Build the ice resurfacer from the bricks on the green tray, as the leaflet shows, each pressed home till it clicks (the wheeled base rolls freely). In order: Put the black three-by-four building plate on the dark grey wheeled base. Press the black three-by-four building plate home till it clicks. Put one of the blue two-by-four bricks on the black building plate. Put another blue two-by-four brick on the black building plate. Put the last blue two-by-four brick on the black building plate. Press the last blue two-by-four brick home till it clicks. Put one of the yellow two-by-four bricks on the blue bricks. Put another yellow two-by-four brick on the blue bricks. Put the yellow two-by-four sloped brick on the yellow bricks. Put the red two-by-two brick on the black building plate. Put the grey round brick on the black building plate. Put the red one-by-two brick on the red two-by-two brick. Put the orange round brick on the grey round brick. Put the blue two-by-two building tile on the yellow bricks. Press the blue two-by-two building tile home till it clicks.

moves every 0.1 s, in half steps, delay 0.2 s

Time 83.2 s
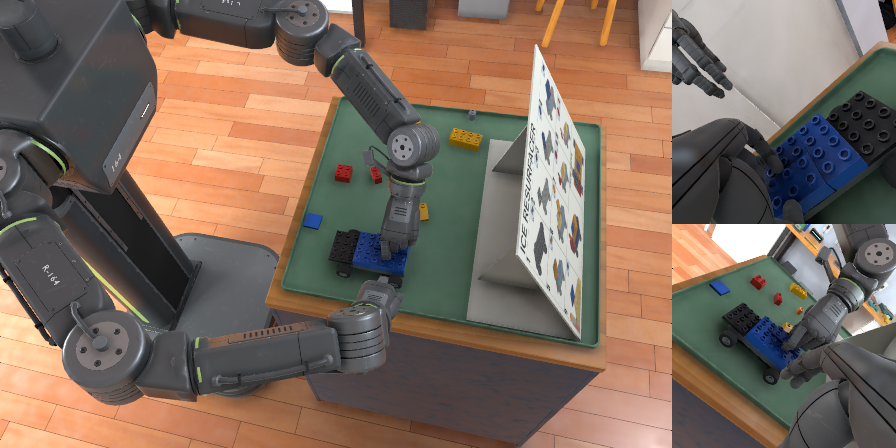C558 R490708338500600500527499596076t512495604i520584605m505583605r491534555l482532550e414653306 L500724380496600500525501597017t514481591i514441591m505462553r491464547l481464543e464662456

hold
L497498502
L497496502
L497492502
L498490501
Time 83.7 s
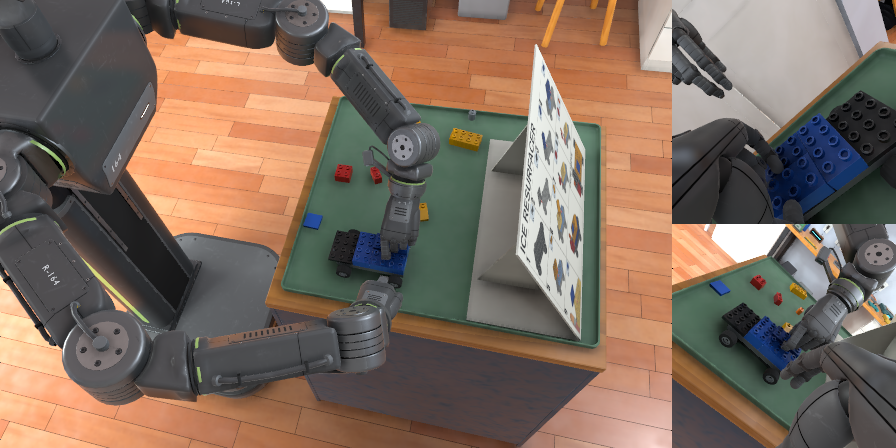C558 R490708338500600500527499596076t512495604i520584605m505583605r491534555l482532550e414653306 L500724380496600500525501597017t514481591i514441591m505462553r491464547l481464543e464662457

hold
hold
L497496502
hold
hold
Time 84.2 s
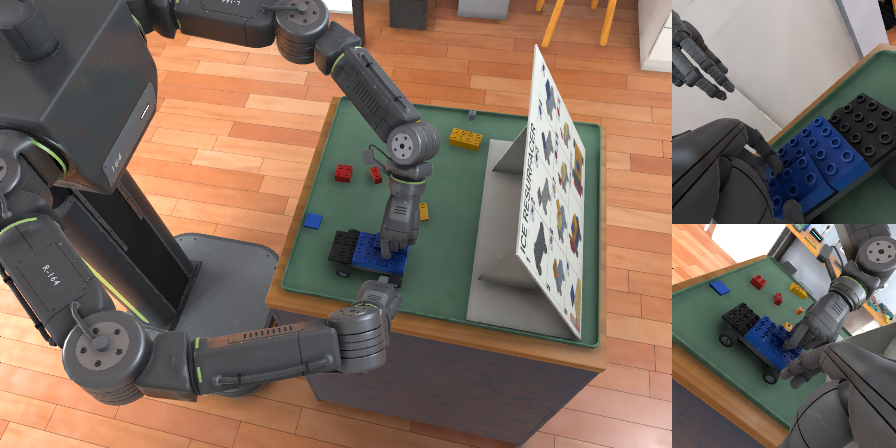C558 R490708338500600500527499596076t512495604i520584605m505583605r491534555l482532550e414653306 L500723380496600500525501597017t513481591i514441591m505462553r491464547l481464543e464661457

hold
hold
hold
L497496502
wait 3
L498500501502498506500
L497502500503498510500
L497504500503498510500
